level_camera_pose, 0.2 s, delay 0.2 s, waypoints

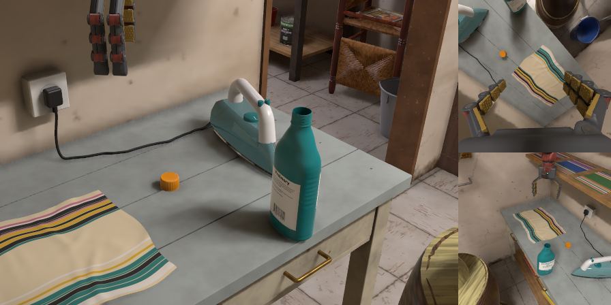R -153 335 850, 0 100 0, -4 0 -100, 127. Camera 699, 1 51 86, 100 -3 0
R462584463500600500496500400127

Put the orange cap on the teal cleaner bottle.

R469605467500600500520500402072
